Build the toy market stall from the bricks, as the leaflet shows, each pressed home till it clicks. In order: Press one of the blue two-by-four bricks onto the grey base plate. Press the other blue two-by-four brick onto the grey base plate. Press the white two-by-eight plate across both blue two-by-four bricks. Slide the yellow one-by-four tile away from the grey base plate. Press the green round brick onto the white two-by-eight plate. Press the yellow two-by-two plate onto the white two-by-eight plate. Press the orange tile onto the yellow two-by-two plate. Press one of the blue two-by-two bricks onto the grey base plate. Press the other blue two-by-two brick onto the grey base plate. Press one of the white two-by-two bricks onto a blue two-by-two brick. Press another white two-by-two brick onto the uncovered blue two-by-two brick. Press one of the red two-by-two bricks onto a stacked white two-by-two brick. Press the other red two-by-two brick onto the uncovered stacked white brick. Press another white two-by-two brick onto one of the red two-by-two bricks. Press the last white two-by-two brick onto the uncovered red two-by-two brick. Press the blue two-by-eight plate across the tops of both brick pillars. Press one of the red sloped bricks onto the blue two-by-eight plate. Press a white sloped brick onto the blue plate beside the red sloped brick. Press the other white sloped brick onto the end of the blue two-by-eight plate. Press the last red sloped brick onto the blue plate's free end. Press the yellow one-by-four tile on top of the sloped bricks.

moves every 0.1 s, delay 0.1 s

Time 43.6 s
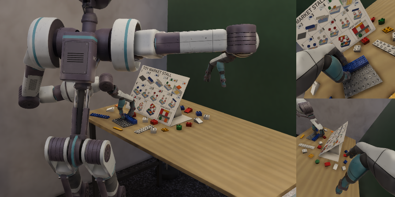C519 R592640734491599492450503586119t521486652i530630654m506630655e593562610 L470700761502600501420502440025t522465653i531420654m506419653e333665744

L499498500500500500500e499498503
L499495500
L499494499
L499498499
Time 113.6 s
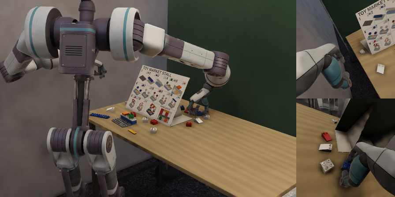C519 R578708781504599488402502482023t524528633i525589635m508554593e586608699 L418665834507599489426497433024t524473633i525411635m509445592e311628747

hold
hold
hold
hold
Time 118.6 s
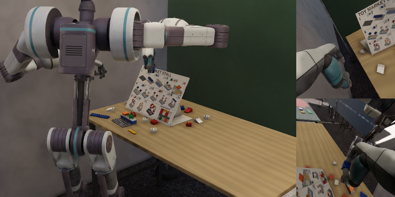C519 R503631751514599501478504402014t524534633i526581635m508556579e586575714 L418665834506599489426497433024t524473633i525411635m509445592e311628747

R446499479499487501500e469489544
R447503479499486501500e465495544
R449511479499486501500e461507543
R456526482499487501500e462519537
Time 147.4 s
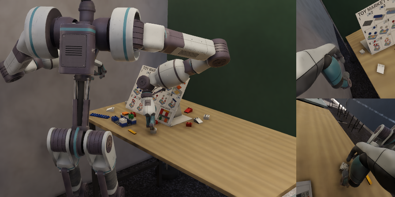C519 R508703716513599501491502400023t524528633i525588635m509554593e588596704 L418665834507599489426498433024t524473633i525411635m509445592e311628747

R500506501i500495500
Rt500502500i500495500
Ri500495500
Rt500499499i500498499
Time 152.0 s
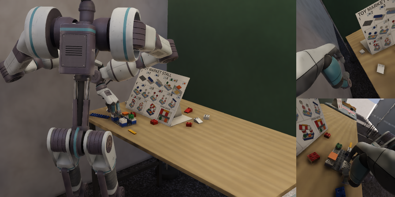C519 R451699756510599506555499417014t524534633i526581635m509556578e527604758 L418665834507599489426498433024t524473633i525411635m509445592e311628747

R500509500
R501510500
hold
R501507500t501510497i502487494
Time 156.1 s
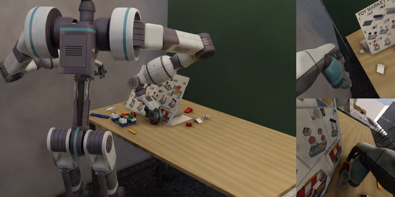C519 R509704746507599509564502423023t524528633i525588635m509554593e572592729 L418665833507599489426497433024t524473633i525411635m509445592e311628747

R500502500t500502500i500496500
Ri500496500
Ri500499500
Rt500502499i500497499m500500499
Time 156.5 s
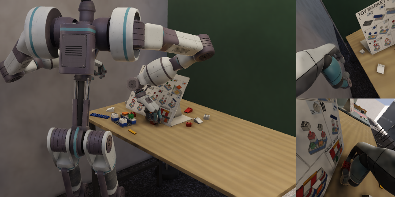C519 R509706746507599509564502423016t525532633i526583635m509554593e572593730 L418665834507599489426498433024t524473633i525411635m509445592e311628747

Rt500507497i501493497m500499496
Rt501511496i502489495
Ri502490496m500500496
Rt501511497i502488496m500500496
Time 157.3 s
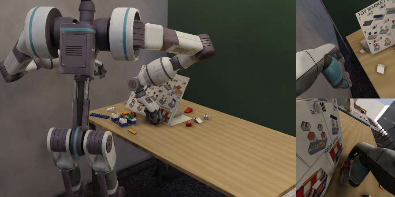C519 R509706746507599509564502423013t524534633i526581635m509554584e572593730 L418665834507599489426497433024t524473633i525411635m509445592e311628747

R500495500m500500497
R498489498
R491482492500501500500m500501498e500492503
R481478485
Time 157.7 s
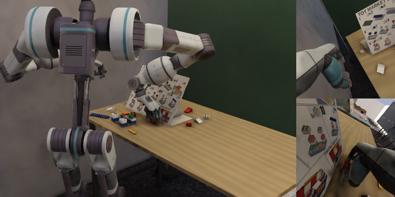C519 R509704746507599509564502423013t524534633i526581635m509554580e572592729 L418665834507599489426498433024t524473633i525411635m509445592e311628747

R470479476500502500500
R462482471
R455485474500502500500
R451486483499503500500
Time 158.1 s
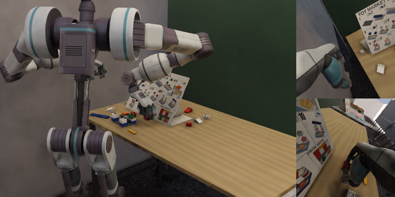C519 R497695736507599510562503422013t524534633i526581635m509555579e569592733 L418665834506599489426497433024t524473633i525411635m509445592e311628747

R448488495499503500500e463511530
R448489505499502500500e459508531
R453492511499502501500e462508527
R461498511499502501500e468509520
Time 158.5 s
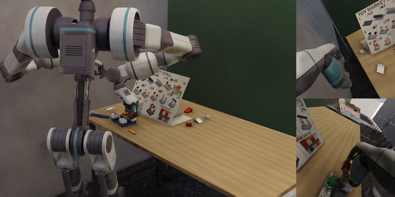C519 R476690733508599509560503420013t524534633i526581635m509555579e554597745 L418665834506599489426497433024t524473633i525411635m509445592e311628747

R476505507
R489508504
hold
R500503500
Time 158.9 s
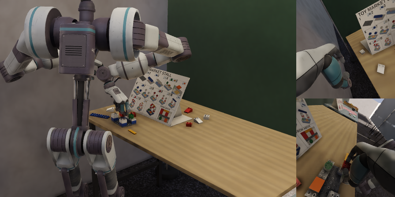C519 R465691736508599508558502419013t524534633i526581635m509555579e544600751 L418665834507599489426498433024t524473633i525411635m509445592e311628747

hold
hold
hold
hold
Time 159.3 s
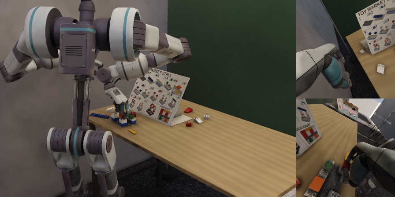C519 R465692736508599508558502419013t524534633i526581635m509555579e544601751 L418665834507599489426498433024t524473633i525411635m509445592e311628747

hold
R500502500499501499500
R499504500498502498500
R499505500499502498500
R500505500
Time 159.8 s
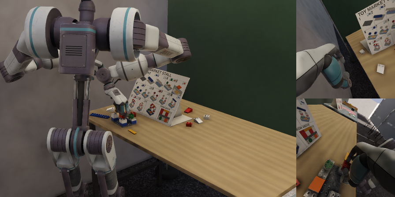C519 R465692736509599507557501418013t524534633i526581635m509555579e544601751 L418665834506599489426497433024t524473633i525411635m509445592e311628747

R500505500
R500504500
R500505500
R500506500
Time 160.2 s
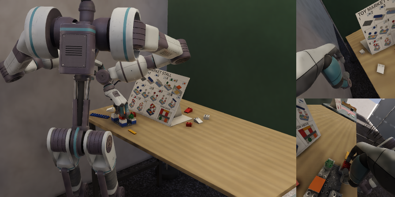C519 R465694736510599507556500417013t524534633i526581635m509555579e543603751 L418665834507599489426497433024t524473633i525411635m509445592e311628747

R500508500
R500510500
hold
hold
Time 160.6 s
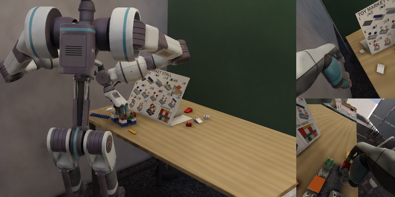C519 R464696736510599507556500417013t525535632i526581635m509555579e543604750 L418665833507599489426498433024t524473633i525411635m509445592e311628747

hold
R500502500t500508498i501490496m500501499
R500498500t500503500i500496499m500500499
R500497500t500499500i501500500m500499500
Ri500501500m500499501
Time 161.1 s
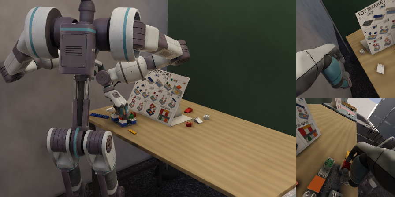C519 R464696736510599507556500417014t525534633i526581635m509556579e543604750 L418665833507599489426497433024t524473633i525411635m509445592e311628747

Rt500499499
R500498500t500500499
R500495501t500499499i500501499
R501490503t500494501i499506499m500500501
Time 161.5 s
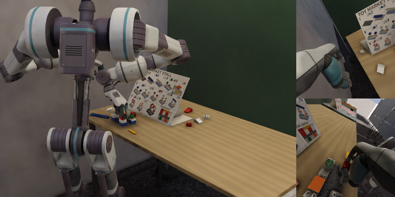C519 R464695736510599507556500417016t525533632i526583635m509555580e543603751 L418665834507599489426498433024t524473633i525411635m509445592e311628747

R503485511500503500500t500493502i499507500m500500507
R505482522500506500500t499496501i499504500m500500507
R509485536500508501500m500500508e510482500
R511490545500510501500m500500507
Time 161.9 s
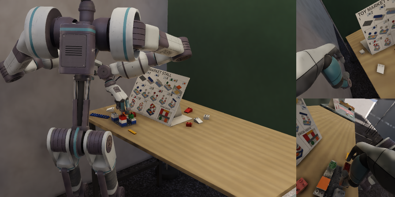C519 R466688743510599507552500414025t524527633i525589635m509554586e545599751 L418665834507599489426498433024t524473633i525411635m509445592e311628747

R512494550501511500500t500501500
R512497551501511500500
R512503550501510500500m500500501e500495501
R511510546502510500500e496499502
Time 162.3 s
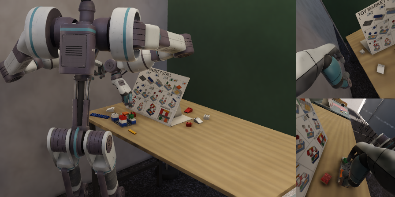C519 R471686764511599505537501407024t524527633i525589635m509554592e548594750 L418665834507599489426498433024t524473633i525411635m509445592e311628747

R508519535502509500500e495506502
R505526521501507500500e495512500
R503523509501504500500e496512499
R501514503e498506499
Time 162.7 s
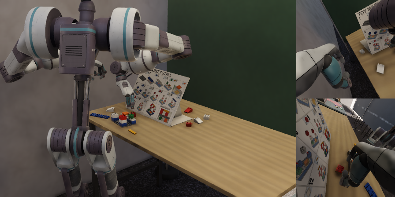C519 R474695777511599504526501403024t524527633i525589635m509554592e546597751 L418666834506599489426497433024t524473633i525411635m509445592e311628747

R499508499
hold
hold
hold
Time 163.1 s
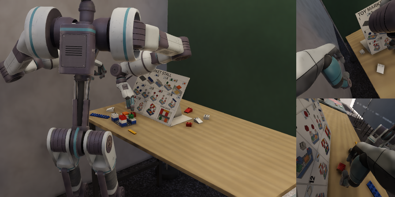C519 R474697777511599505525502403024t524527633i525589635m509554592e545599751 L418665834507599489426498433024t524473633i525411635m509445592e311628747

hold
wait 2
R503503499
R506508498
R507516498
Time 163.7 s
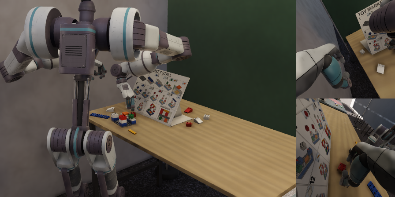C519 R475697777511599505525502403024t524527633i525589635m509554592e545599751 L418665834507599489426498433024t524473633i525411635m509445592e311628747

R507521499t500502500i500499501
R504519499t500505500i500496501
R501513499i501495500
R499506500i501495500
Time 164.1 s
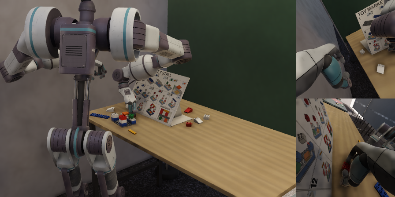C519 R477705776511599505525502403021t524529633i525587635m509554592e545603749 L418665834507599489426497433024t524473633i525411635m509445592e311628747

Rt500502500i501495500
R500500500i500495500
Rt500498500i500499500
Rt500502498i500496498m500500499
Rt501508497i502492496m500499496
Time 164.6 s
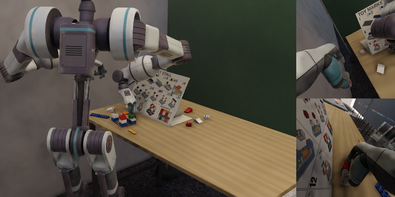C519 R477706776511599505525502403016t524532634i526581636m509554592e545603749 L418665834507599489426498433024t524473633i525411635m509445592e311628747

Rt501512496i502490495
Rt501510497m500500496
Rt501512497i502488496m500500496
Rm500500496
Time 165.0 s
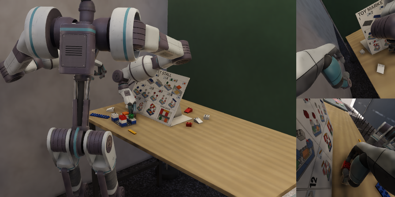C519 R477707776511599505525502403013t524534632i526581635m509553588e545603749 L418665834507599489426497433024t524473633i525411635m509445592e311628747

Ri502487495m500500496
Rt501511496m500500496
R500499500
R500494500500499500500m500501497
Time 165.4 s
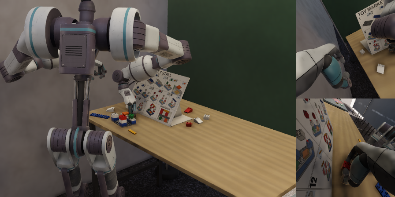C519 R477706776511599505525502403013t524534633i526580636m509554583e545603749 L418665834507599489426498433024t524473633i525411635m509445592e311628747

R500487500e502490502
R498475499500496500500e503483504
R493465495500492500500m500501498e503480505
R481464485500489500500e497484508
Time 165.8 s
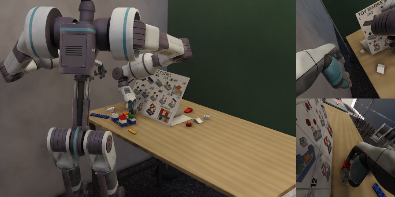C519 R477701776511599506528503404013t524534633i526580636m509555580e546599750 L418665834507599489426498433024t524473633i525411635m509445592e311628747

R469468476500488500500e488488511
R460480469499487500500e478497514
R457491467499487500500e470504515
R459502468499488500500
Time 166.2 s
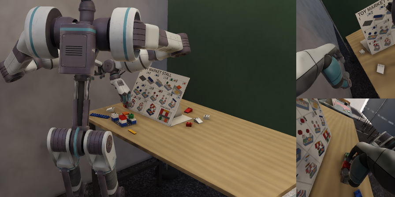C519 R466687767510599508544503410013t524534633i526580636m509556579e542594754 L418665834507599489426498433024t524473633i525411635m509445592e311627747

R466505474500490500500
R479510483500494500500
R491510492
R498507498
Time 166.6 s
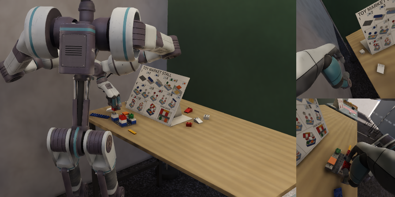C519 R451690756509599510557503418013t524534633i526580636m509556579e530599759 L418665834507599489426497433024t524473633i525411635m509445592e311628747

hold
hold
hold
hold
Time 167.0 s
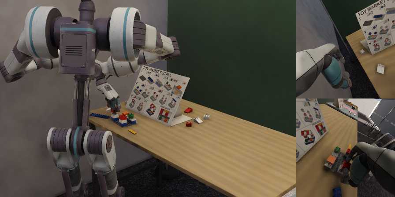C519 R451691756508599509557503418013t524534633i526580636m509556579e530600758 L418665834507599489426497433024t524473633i525411635m509445592e311628747

hold
hold
R501503502498502499500
R501506503496503498500
R500506502
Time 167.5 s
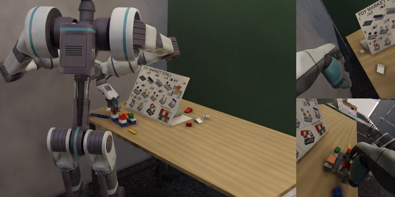C519 R451692756509599507555501417013t524534633i526580636m509556579e529600758 L418665834507599489426498433024t524473633i525411635m509445592e311628747

R500505501499501499500
R500504500
R500504500
R500505500
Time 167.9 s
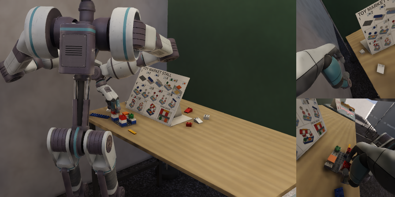C519 R451694756511599505554499416013t524534633i526580636m509556579e528602758 L418665834507599489426497433024t524473633i525411635m509445592e311628747

R501507500
R501509500
R501511500
hold
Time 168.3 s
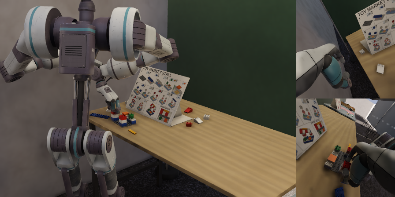C519 R451695756511599506554499416013t525534632i526581635m509556579e528603758 L418665833507599489426498433024t524473633i525411635m509445592e311627747

hold
R501503500
R501498500
R501496500
R501495500e502494502
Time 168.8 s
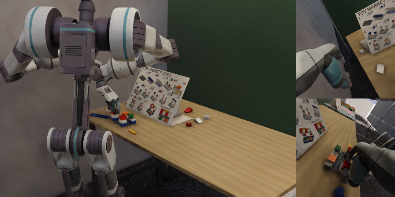C519 R451695756511599506554499416013t525534632i526581635m509556579e528603758 L418666833507599489426497433024t524473633i525411635m509445592e311628747

R501499499
R500503500
R500505500
R500506500
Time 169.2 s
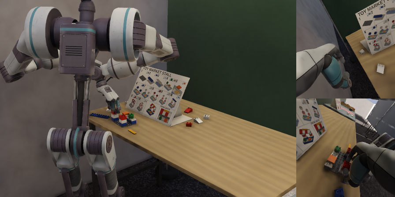C519 R451694756511599505554499416013t525534633i526581635m509556579e528602759 L418665833507599489426498433024t524473633i525411635m509445592e311628747

R500508500
R500509500
hold
hold
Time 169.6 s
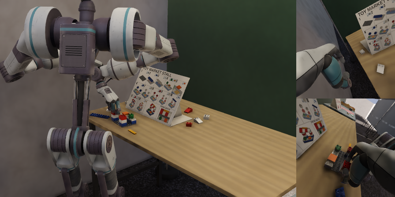C519 R451696756511599506554499416013t525534633i526581635m509556579e528603758 L418665833507599489426498433024t524473633i525411635m509445592e311628747

R501502500t500508497i501490496
R501498500t500503499i500496499
R500498500t500499500i501500500
R500498500i500501500
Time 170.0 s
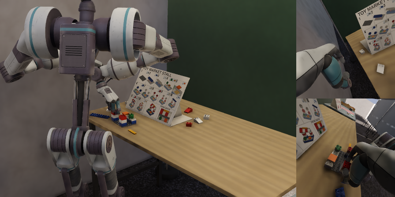C519 R451696756511599506554499416013t524534633i526581635m509556579e528603758 L418665833507599489426497433024t524473633i525411635m509445592e311628747

Rt500499500
R500498499
R500494499500501500500t500498499i500501499
R503488499500502500500t500494499i499506499m500500502
